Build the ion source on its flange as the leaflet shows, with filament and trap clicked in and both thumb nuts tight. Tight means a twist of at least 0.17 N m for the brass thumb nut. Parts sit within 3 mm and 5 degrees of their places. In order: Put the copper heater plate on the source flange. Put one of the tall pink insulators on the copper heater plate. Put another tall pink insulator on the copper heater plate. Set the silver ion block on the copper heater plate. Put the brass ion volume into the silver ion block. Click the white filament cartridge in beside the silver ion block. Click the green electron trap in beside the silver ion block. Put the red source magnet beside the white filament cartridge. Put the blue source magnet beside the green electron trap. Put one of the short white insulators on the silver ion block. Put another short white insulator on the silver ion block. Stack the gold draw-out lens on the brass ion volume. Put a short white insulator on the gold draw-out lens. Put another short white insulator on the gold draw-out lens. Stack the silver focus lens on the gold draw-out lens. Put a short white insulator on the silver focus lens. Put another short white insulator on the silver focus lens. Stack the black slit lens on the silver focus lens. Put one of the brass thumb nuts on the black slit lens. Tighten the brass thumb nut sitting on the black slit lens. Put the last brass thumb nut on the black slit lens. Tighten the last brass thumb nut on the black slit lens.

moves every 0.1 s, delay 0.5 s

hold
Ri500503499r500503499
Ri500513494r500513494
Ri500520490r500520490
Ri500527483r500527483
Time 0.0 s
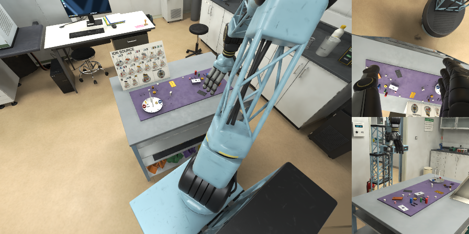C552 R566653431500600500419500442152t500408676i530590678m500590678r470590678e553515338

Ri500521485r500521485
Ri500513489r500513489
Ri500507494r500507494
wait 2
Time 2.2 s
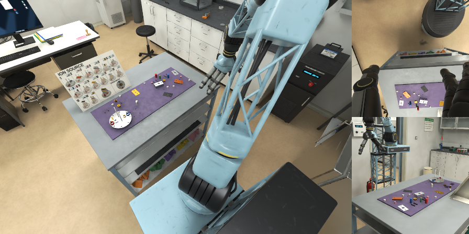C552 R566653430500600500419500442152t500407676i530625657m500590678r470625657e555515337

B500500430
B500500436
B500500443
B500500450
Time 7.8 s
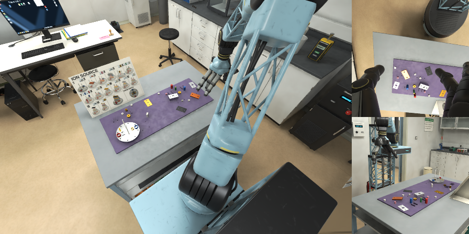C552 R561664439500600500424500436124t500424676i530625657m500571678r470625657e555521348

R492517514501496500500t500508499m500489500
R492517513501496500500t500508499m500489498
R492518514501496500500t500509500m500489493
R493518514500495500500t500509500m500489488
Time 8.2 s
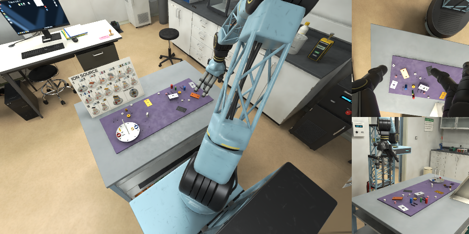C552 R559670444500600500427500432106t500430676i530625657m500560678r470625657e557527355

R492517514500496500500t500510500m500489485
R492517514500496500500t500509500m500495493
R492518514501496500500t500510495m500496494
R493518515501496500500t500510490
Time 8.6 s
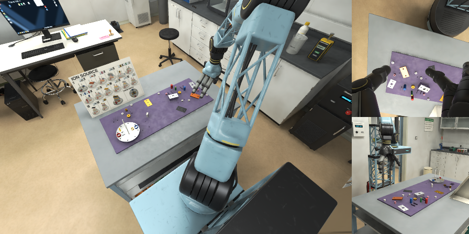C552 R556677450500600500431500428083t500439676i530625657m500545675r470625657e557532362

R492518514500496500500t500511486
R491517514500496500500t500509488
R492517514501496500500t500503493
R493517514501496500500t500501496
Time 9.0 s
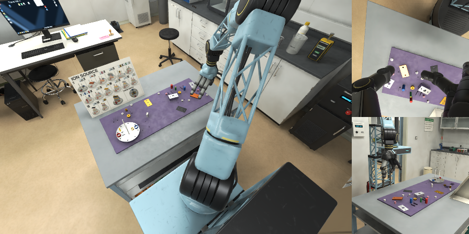C552 R553684456500600500435500424061t500450675i530625657m500535662r470625657e558538369

R493517514500496500500t500501498
R491518514500496500500t500500503i500499501m500498500r500499501
R491518514501496500500t500502503i500495505m500493498r500495505
R492518514501496500500t500501500i500500501m500500501r500500501
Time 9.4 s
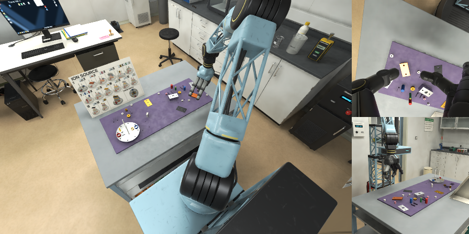C552 R549692462500600500440500420047t500463659i530625657m500533660r470625657e557545376

R493517514501496500500t500501498i500501499m500502501r500501499
R493518513500496500500m500504501
R493518511500497500500t500500499i500502498r500502498
R495517507501498500500
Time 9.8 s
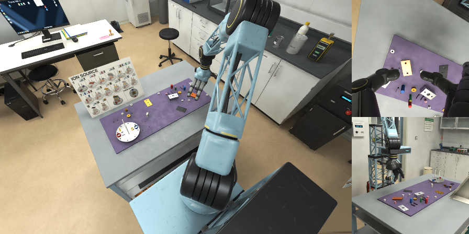C552 R546699467499600499444499417044t500463660i530624658m500531659r470624658e557552382

R498515504
R500508501
R500503500
Ri500503497r500503497
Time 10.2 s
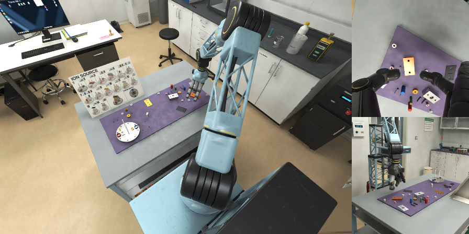C552 R543706473499600499449499414045t500464658i530622659m500533660r470622659e556560387

hold
hold
hold
hold
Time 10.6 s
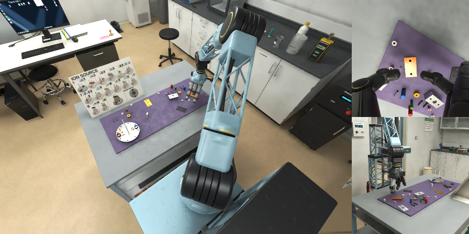C552 R543710474499600500449500414045t500465658i530622659m500533660r470622659e556562389

hold
Rr500504496
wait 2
R497503501501496501500
R493507502502492503500
R490512503503489504500
R490513504503488505500
R491515503503490505500
R495517502502494503500
R497521501501497502500
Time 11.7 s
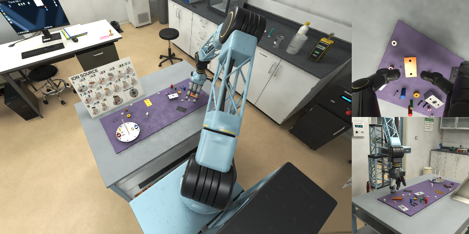C552 R542711474499600501453500412045t500465658i530622659m500533660r470622659e557563390

R498523501
R500521499
R500514499i500504496
R500507499
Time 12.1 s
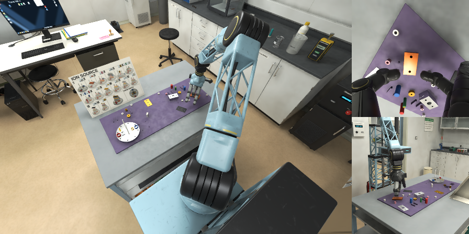C552 R538716475492600504466501406045t500465658i530622659m500533660r470622659e562568391

Ri500502498
Ri500503498
Rt500499501
Ri500503497
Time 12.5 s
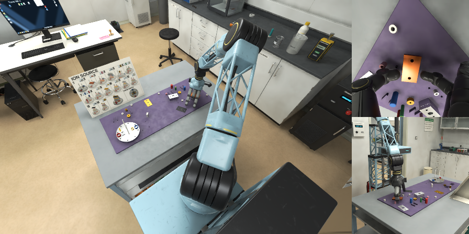C552 R538725476491599504467501405045t500465658i530622659m500533660r470622659e562574393

hold
hold
R501498499500501500500t500498502i500499500
R501494499t500502501i500499501m500499500r500503498
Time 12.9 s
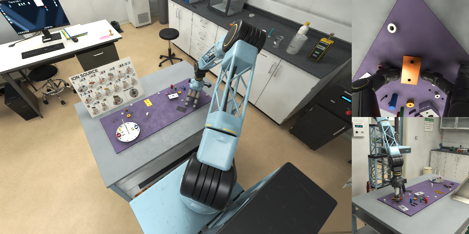C552 R538725476491600504468501405045t500465657i530624658m500534660r470622659e562574394

R502494499t500503500m500495500
R501496499
Rt500504499m500495500
R498499500t500506500m500495500
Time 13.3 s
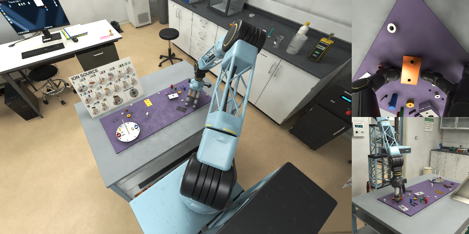C552 R538725476491600505468502405045t500465657i530626656m500533660r470622659e562573393

Rt500505500m500495500
R499500500t500504500m500495500
Rt500501499i500499501m500496499r500499501
Rt500507496i500494505m500487494r500494505
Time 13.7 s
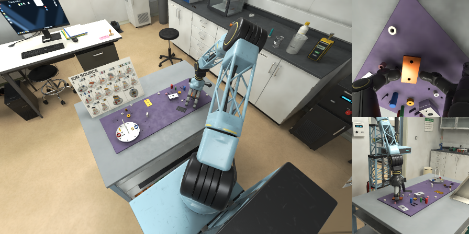C552 R538723475491600505467502406038t500467658i530625657m500529660r470624657e562572392

Rt500512494i500493506m500478489r500493506
Rt500515492i500492506m500476487r500492506
Rt500516492i500492506m500475487r500492506
Ri500492506m500475487r500492506
R501500500i500492505r500492505
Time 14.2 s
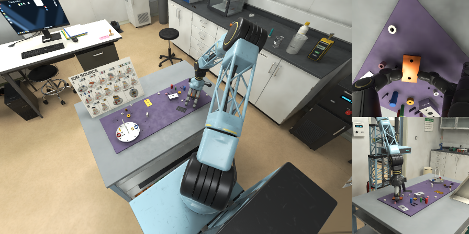C552 R538723475491600505467502406032t500470658i530624657m500526660r470624657e562572393

Ri500492505r500492505
Ri500492505r500492505
Rt500517491i500492505r500492505
Ri500492505r500492504
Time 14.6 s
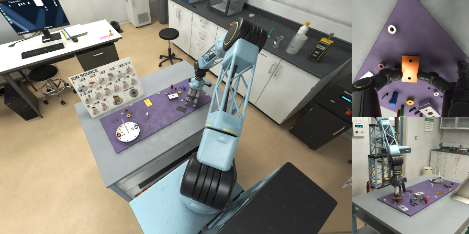C552 R538723475491600505467502406031t500470658i530614665m500525659r470613666e562572393

Ri500492505r500493504
hold
R500500500i500492505m500476488r500493503
Ri500492505r500495502
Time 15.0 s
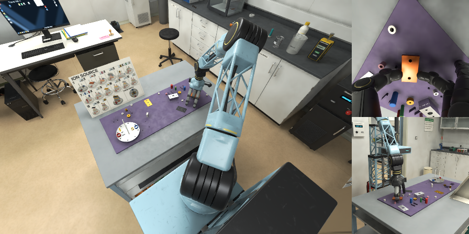C552 R538723475491600504467501406031t500470659i530612667m500525660r470605671e562572393

R500500501
Ri500492505r500496502
hold
hold
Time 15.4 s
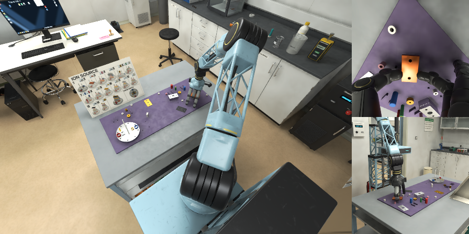C552 R538723475491600504467500406031t500470659i530609668m500525660r470600674e563572393

R500496500
R500490501
R500479500i500493504r500497501
R497471498i500495502
R489465492501502500500
R479468485500503500500i500496501
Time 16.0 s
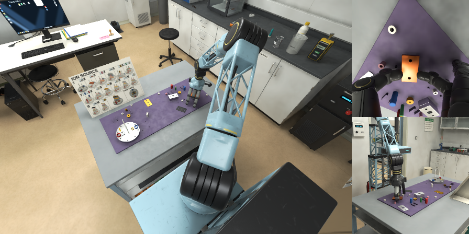C552 R538722475491600503467500406031t500470659i530607670m500525660r470597675e563572392

R469476479499505499500i500496502
R465485474499506499500
R462490472499507499500
R462491472499507499500
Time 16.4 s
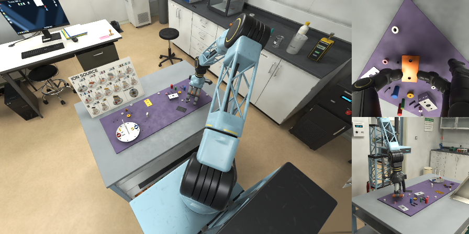C552 R537714475491599505467502406031t500470659i530599675m500525660r470594676e562564388

R461491472499506499500
R461491472499506499500
R462491472499506499500
R461490473499506499500
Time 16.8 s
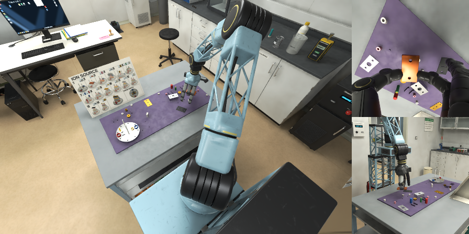C552 R525706466492600505460502408031t500470659i530595676m500525660r470594676e552553384

R461491473499506499500
R461491473499507500500e467484488
R462491471498507500500
R462491471498506499500
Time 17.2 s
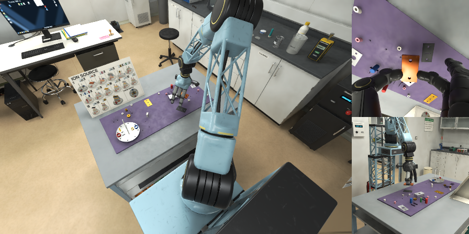C552 R509702455494600505451502413031t500470659i530594677m500525660r470594676e540545380

R461491473499506499500
R461491473499506499500
R461491472499507499500
R461491472499507499500
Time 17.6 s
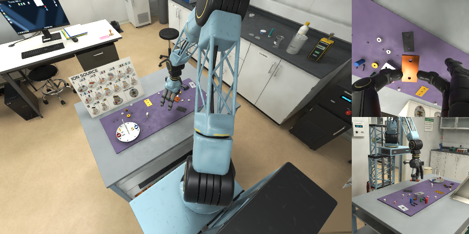C552 R493699444495600505443501418031t500470659i530594677m500525660r470594676e526538376

R461491472499506500500
R462491472499506500500
R462491472499506500500
R461491472498506499500
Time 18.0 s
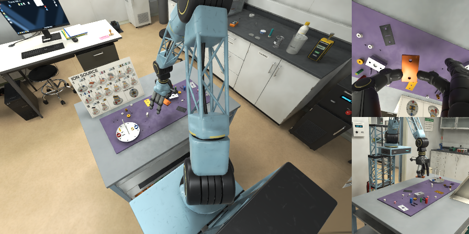C552 R478696433497600504436501423031t500470659i530594677m500525660r470594676e514533370

R461492472498506499500
R461491473499506499500
R462491473499507500500
R461491472499507500500
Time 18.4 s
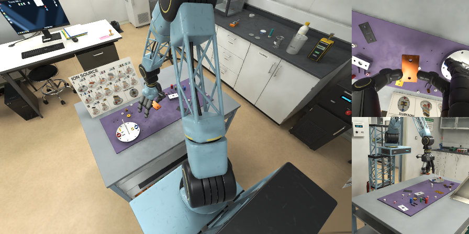C552 R460692421498600503428501430031t500470659i530594677m500525660r470594676e503529364

R462492473499507500500
R462491473499506500500
R465491475499505500500
R469494477499505500500
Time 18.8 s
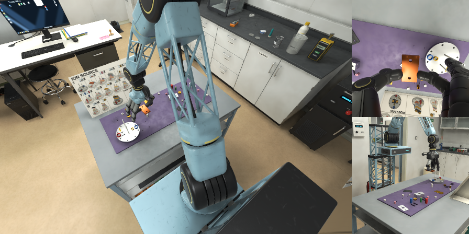C552 R446689411499600502423501436031t500470659i530594677m500525660r470594676e493527357

R476501483499504500500
R483508488499503500500
R491512493
R496513497
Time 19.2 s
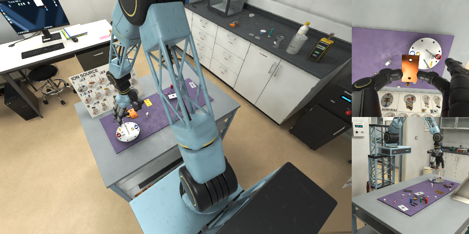C552 R431686400499600501417500444031t500470659i530594677m500525660r470594676e485526351

R499508499
hold
R500499500
R501499500
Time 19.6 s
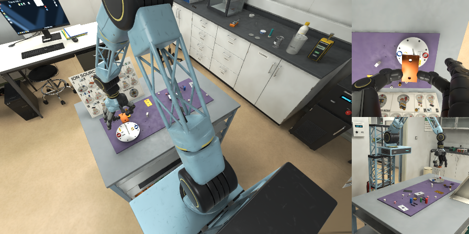C552 R422687394500600500415500448031t500470659i530594677m500525660r470594676e479528350

hold
hold
hold
hold
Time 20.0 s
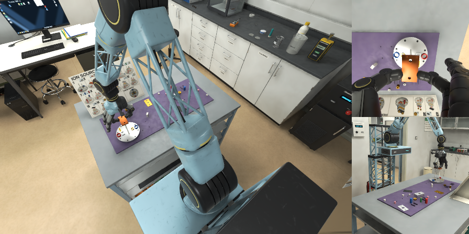C552 R421690393500600500415500448031t500470659i530594677m500525660r470594676e478529351

hold
R500504498501500499500
R500508497
R499510497501500499500
R500509499501501500500
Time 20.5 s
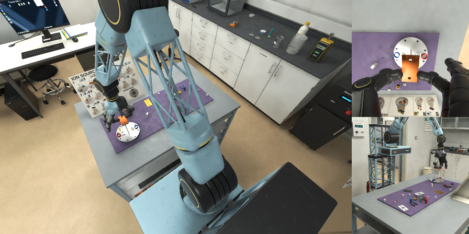C552 R421690393500600500415499448031t500470659i530594677m500525660r470594676e478529351

R501509499
R500508499
R500506500
R500503501
hold
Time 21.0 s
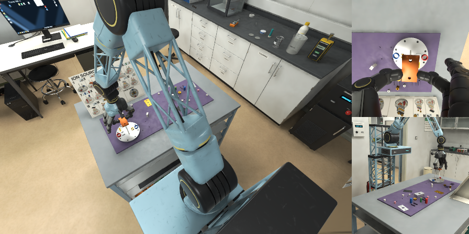C552 R421693392501600501414501448031t500470659i530594677m500525660r470594676e475530351

R500500500
hold
R499500499
R500500499
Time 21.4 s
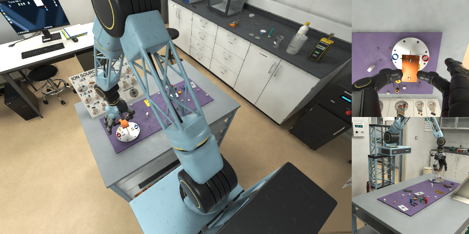C552 R421696392500600501414501449031t500470659i530594677m500525660r470594676e474532353

hold
R501501500
hold
hold
hold
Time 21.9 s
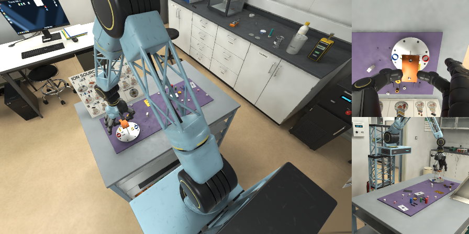C552 R421696392500600501414501449031t500470659i530594677m500525660r470594676e474532353

hold
hold
hold
R500508500
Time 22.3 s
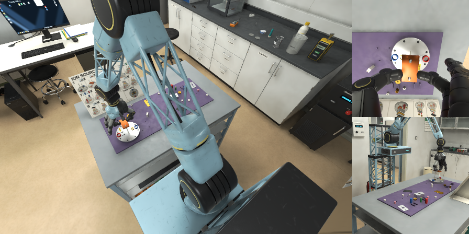C552 R421697392500600501414501449031t500470659i530594677m500525660r470594676e474532353

R500517500
R500524500499499500500e487514509
R500524500e488514509
R501524500
R500523500500500501500
R500523500
R500522500
R500518500
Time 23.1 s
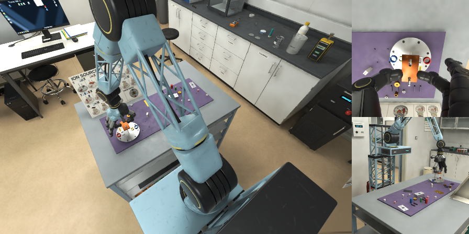C552 R421704392500600501415501448031t500470659i530594677m500525660r470594676e469537356

R500512500t500513493m500481491
R500505500t500505498m500493498
Rt500499500m500500501
R500500500499500500500m500501500
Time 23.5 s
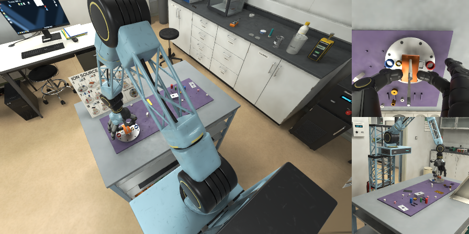C552 R421714392500600500415500448031t500470659i530594677m500525660r470594676e465543361

Rt500498500
Rt500498500m500502500
Rt500496500m500504499
Rt500494500m500505500
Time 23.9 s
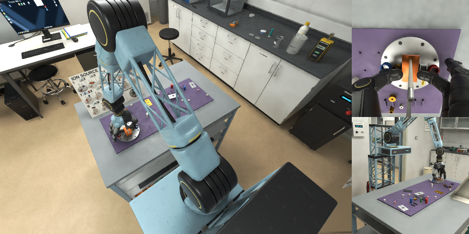C552 R421718393500600500415500448031t500470659i530594677m500525661r470594676e464546362

hold
Rt500497500m500502500
Rt500498500i500528482r500530481
Rt500503500i500530480
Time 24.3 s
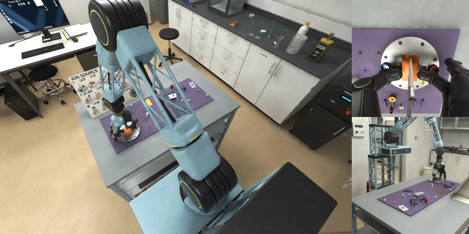C552 R421718393500600500415499448034t500469658i530594677m500526661r470594676e464546362

Rt500501500i500522485m500496498r500522485
Rt500505499i500502499m500491496r500501500
Rt500502500i500503497m500501500r500503498
hold
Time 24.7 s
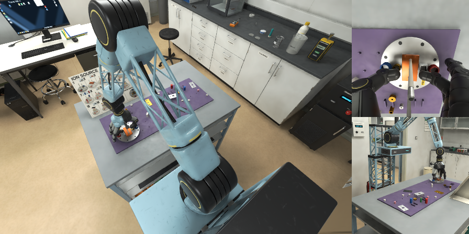C552 R421718393500600500415499448042t500464658i530596676m500530660r470595676e464546362

R500494500
R500482500
R501466500
R501452500
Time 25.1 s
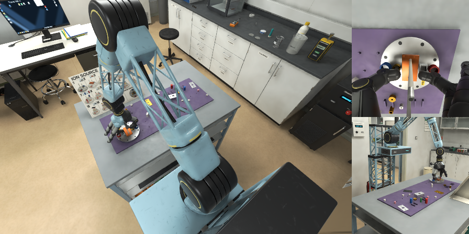C552 R421718393500600500415499448034t500467658i530621660m500525658r470622660e464546362

R503445502500501500500
R508445506500503500500
R518457514500506500500t500504500m500497500
R530473524499510500500t500505500m500495500
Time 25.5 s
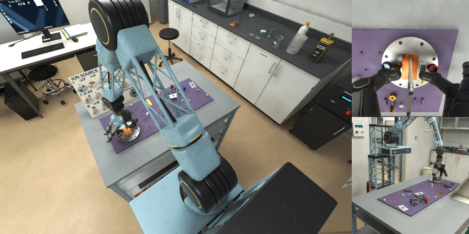C552 R421714392499600500415499448039t500467658i530624657m500530660r470623659e468541360

R540490532499513499500t500505500
R545502537499515499500t500504500m500495501
R546508536499516500500
R546510537500516500500t500503500m500497500
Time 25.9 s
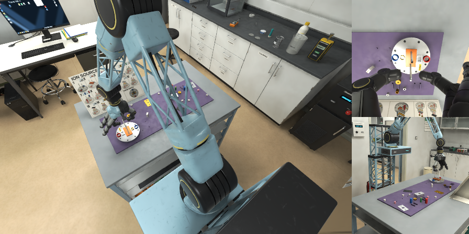C552 R423692394499600501413499450039t500467658i530624657m500530660r470623659e479528352

R546510537500516500500t500500499i500500501m500497498
R546509537500516500500t500504497i500498502m500491496r500499501
R547509537500516499500t500501499i500500501m500500501r500502498
R547510537501515499500t500502500i500498501m500498500r500501499e513510517
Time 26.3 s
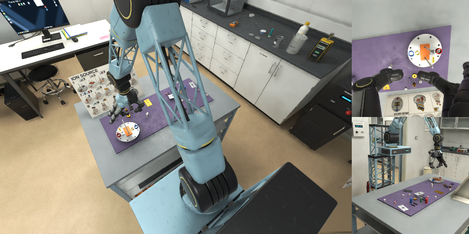C552 R439689407499600500406499466029t500473658i530624657m500525660r470623659e488528356

R546510537501515500500t500500501i500504496m500504502r500503497e513511517
R546510537501515500500e516512519
R547509537500516500500i500503497e517513520
R547509537500516499500i500503497e517514520
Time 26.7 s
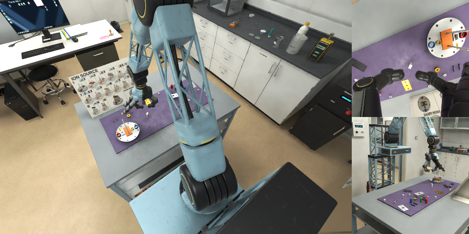C552 R458693421499600499401499489020t500475657i530623658m500519658r470622659e496531364

R546509537501516499500e517516519
R546510537501515500500i500503497e518517519
R546510537501515500500e518518519
R547510537500515500500i500503497e518519520
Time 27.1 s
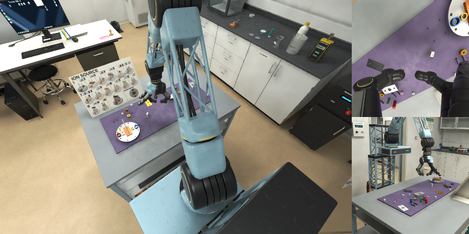C552 R477697436499600500401499510023t500476658i530621660m500522660r470622659e502536371

R546509537500516500500i500503497e518520520
R546509536500516500500i500503497e518522520
R546510536501516499500i500503497e518523519
R546510537501515499500e518525519
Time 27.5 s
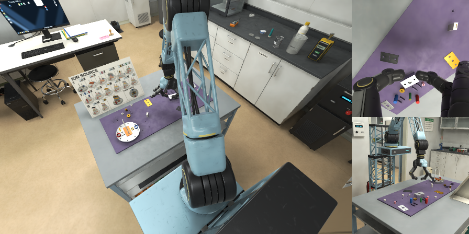C552 R496701451499600500405500532023t500476658i530619662m500522660r470622659e510543380

R545509537501515500500i500505496
R543509535501515500500
R541508532501514500500i500506495
R535507528501512500500i500505496
